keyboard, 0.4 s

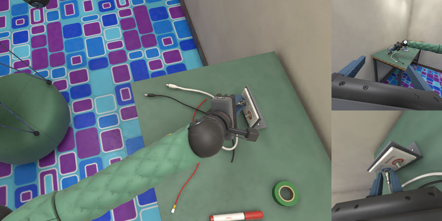R 203 668 318, 57 50 65, 16 71 -69, 21. L -244 479 755, 77 7 -63, -63 22 -75, 110. Base. Camera 731, 0 91 40, 100 0 0

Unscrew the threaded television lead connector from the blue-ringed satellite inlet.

R> d1 s2 i16 j4 x13
